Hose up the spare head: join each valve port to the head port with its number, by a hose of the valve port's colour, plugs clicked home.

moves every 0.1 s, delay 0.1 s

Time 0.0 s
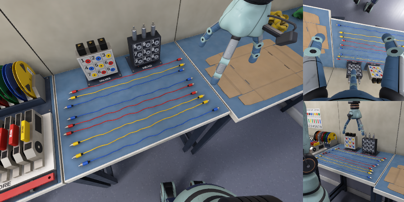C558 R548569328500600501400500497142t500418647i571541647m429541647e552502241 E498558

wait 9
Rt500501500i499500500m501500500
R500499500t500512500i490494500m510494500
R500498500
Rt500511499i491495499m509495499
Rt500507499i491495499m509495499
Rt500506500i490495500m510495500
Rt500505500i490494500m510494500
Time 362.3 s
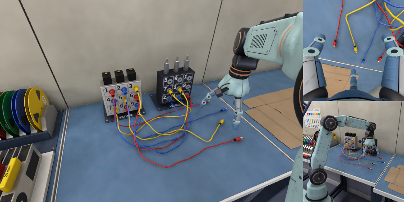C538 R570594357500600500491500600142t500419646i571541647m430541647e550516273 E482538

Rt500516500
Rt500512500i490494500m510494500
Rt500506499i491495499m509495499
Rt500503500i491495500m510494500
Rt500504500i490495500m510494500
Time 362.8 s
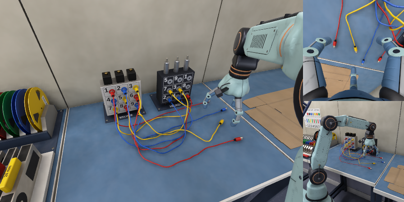C538 R570594357500600500491500600118t500433647i559534647m442534647e550516273 E482538

Rt500506500i490494500m511494500
Rt500507500i490494500m510494500
Rt500508500i490494500m510494500
Rt500508500i490494498m510494496
Rt500508500i490494494m510494493
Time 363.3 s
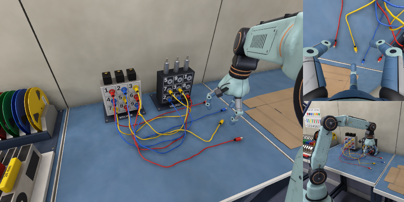C538 R570594357500600500491500600087t500443647i543524647m459524647e550516273 E482538

Rt500508500i490494490m511494488
Rt500508500i489494488m511494489
Rt500512494i490494491m510494493
Rt500512491i490495495m509495497
Rt500512488i491495498m505497499
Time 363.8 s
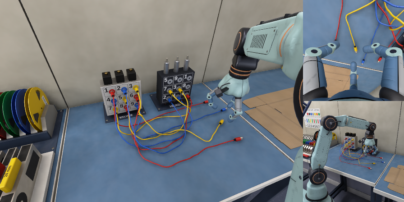C538 R570594357500600500491500600051t500458644i526515633m475515633e550516273 E482538

Rt500512491i495497500m505497500
Rt500509494i496498500m503498500
Rt500507498
Rt500505499
Rt500505500
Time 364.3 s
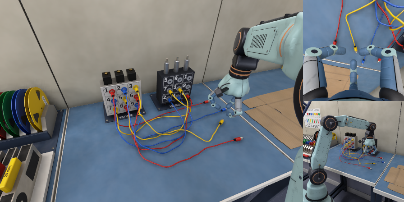C538 R570594357500600500491500600032t500473633i519511633m481511633e550516273 E482538

hold
Rt500504499i496497498m504498498
Rt500500499i500499500m501500500
Rt500501500i501500500
Ri502501501
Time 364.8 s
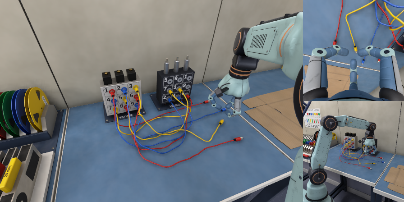C538 R570594357500600500491500600026t500478632i518510632m483510632e550516273 E482538

Rm499500500
R501502500500496500500m499500500
R503506501500490499500
R504510503501483499500
R505512504501477499500
R506514504501473499500
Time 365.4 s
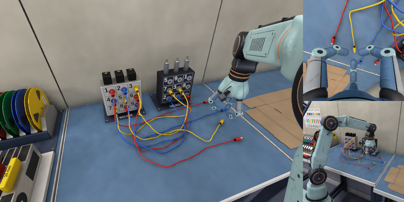C538 R571597358501600501472499596026t500479633i518510633m482510633e550516274 E482538

R506515503500472498500
R507516503501473498500
R506516504501473499500
R506518504501474499500
R506523503501475499500
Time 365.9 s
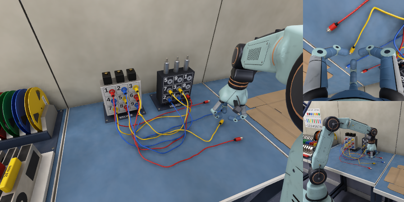C538 R575607360503600503424500566027t500479633i518510633m482511633e551518278 E482538

R504524502500481499500
R502521501500491499500
R501514501
R500506500
hold
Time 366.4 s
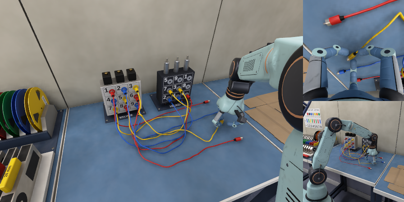C538 R576616360503600504414501551027t500479633i518510633m482511633e552519281 E482538

hold
hold
hold
R501503508500505500500
R502505516500509500500
R501508516500508500500
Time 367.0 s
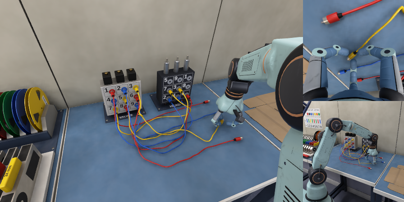C538 R577617364504600504418501557027t500479633i518510633m482511633e553521284 E482538

R501509511501506500500
R500509505
R500508502
R500505500
R500502500
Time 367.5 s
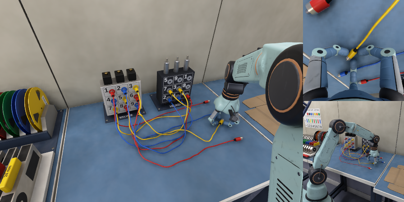C538 R577621367504600504421500562026t500479633i518510632m482511633e554523287 E482538

hold
hold
Rt500505500i496498501m504498500
hold
Rt500505500m504498500
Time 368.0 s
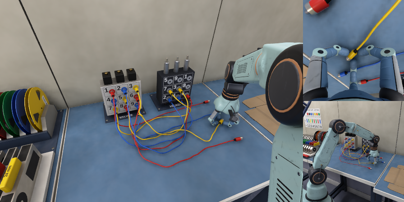C538 R577621367504600504421500562021t500482633i517509632m484509633e554523288 E482538

Rt500499500i500501500m504497500
R501502500m502499500
Rt500507495i489494493m510494493
Rt500517489i479488484m519489483
Rt500523483i473484474m525485473
